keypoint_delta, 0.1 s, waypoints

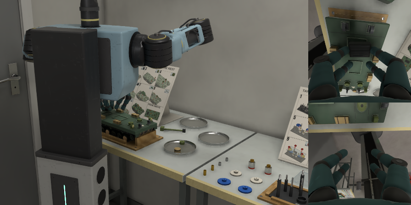R -161 482 1490, -21 95 -23, 74 0 -67, 48, tips 18 -32 131, 19 32 131, -19 32 131, -19 -32 131. L -200 554 1684, 9 99 -5, 59 -1 81, 40, tips 19 28 131, 19 -28 131, -19 -23 130, -19 23 130. Base. Camera 1449, 0 30 95, 100 0 0

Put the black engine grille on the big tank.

R500501500505500498498500503t500500500i500500500m500500500r500500500 L497511495491500482504499512t500497500i500506499m500499500r500501500 B500500500
